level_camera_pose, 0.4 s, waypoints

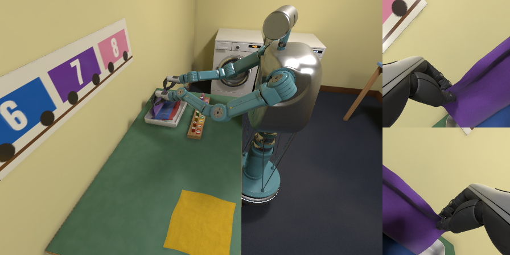R -180 700 1230, -53 84 13, -81 -55 20, 0, tips 15 38 126, 21 53 126, 5 52 127. L -230 703 1041, -54 83 14, 81 55 -20, 0, tips 15 -38 125, 21 -53 126, 4 -52 126. Base. Camera 818, 0 66 75, 100 -1 0
R455675557447584513419445520000t500500500i500500500m500500500 L442676510446583514581555480000t500500500i500500500m500500500 B500500500

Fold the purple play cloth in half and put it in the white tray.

R453673558444582514420443520000t502520493i499489495m500493496 L440674511444582514579558480000t501482493i499513495m501506496
